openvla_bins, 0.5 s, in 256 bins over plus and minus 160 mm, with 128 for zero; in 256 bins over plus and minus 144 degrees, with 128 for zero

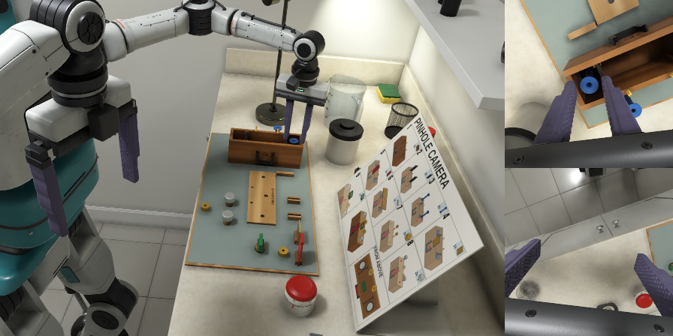R -222 42 674, -8 79 61, 50 -49 71, 128. L 116 -87 1278, -8 79 61, -95 -24 20, 35. Base. Camera 789, 8 -79 -60

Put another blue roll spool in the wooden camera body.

128 128 128 128 128 128 255 114 88 132 128 128 128 90 128 128 128
